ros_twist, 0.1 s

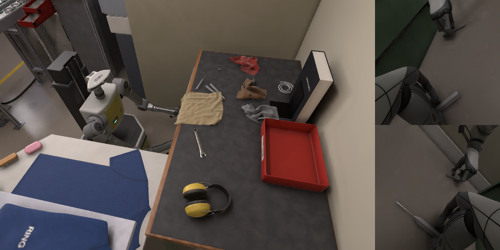R 595 74 10, 14 1 -99, -10 100 -1, 12, tips 16 30 123, 18 71 124, 7 47 80, -11 44 72. L 567 363 10, 8 7 -99, -67 75 0, 12, tips 16 -31 122, 18 -71 124, 7 -47 81, -11 -43 72. Base. Camera 911 -971 1820, -14 61 -78, 98 21 -1

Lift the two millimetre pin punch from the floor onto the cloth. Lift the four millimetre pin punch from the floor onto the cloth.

right_twist: {linear: {x: 0.000, y: 0.000, z: 0.000}, angular: {x: 0.00, y: 0.00, z: 0.00}}
right_gripper: {position: 0.012}
right_thumb: {thumb_x: 0.000, thumb_y: 0.000, thumb_z: 0.000}
right_index: {index_x: 0.000, index_y: 0.000, index_z: 0.000}
right_middle: {middle_x: 0.000, middle_y: 0.000, middle_z: 0.000}
right_ring: {ring_x: 0.000, ring_y: 0.000, ring_z: 0.000}
left_twist: {linear: {x: 0.000, y: 0.000, z: 0.000}, angular: {x: 0.00, y: 0.00, z: 0.00}}
left_gripper: {position: 0.012}
left_thumb: {thumb_x: 0.000, thumb_y: 0.000, thumb_z: 0.000}
left_index: {index_x: 0.000, index_y: 0.000, index_z: 0.000}
left_middle: {middle_x: 0.000, middle_y: 0.000, middle_z: 0.000}
left_ring: {ring_x: 0.000, ring_y: 0.000, ring_z: 0.000}
cmd_vel: {linear: {x: 0.000, y: 0.000}, angular: {z: 0.00}}
